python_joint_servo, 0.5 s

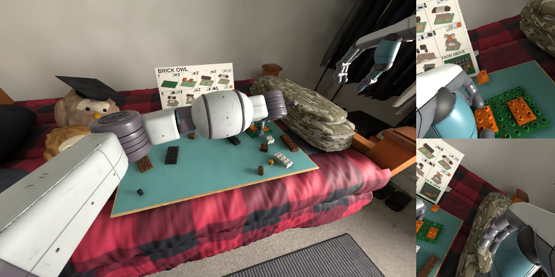R joints 54 103 -2 111 95 -66 22, 634 -535 314, 0 0 -100, 100 0 0, 45, tips 22 25 153, 34 90 155, 10 91 154. L joints 115 -2 -86 86 37 -88 105, 764 -320 46, 9 -23 -97, -97 -24 -3, 25, tips 25 -27 134, 25 -88 136, 9 -56 79. Torso joints 269. Camera 263 -14 478, 73 -12 -68, -16 -99 0
right.servo_j([0.950, 1.806, -0.030, 1.944, 1.652, -1.146, 0.392])
right.gripper.move(0.045)
right.move_thumb(0.022, 0.025, 0.153)
right.move_index(0.034, 0.090, 0.155)
right.move_middle(0.010, 0.091, 0.154)
left.servo_j([2.004, -0.028, -1.507, 1.505, 0.645, -1.539, 1.838])
left.gripper.move(0.025)
left.move_thumb(0.025, -0.027, 0.134)
left.move_index(0.025, -0.088, 0.136)
left.move_middle(0.009, -0.056, 0.079)
torso.move(0.269)

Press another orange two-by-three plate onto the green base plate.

right.servo_j([0.947, 1.806, -0.028, 1.944, 1.652, -1.145, 0.393])
left.servo_j([1.986, -0.014, -1.509, 1.526, 0.606, -1.512, 1.871])
left.gripper.move(0.010)
left.move_thumb(0.024, -0.030, 0.132)
left.move_index(0.026, -0.082, 0.134)
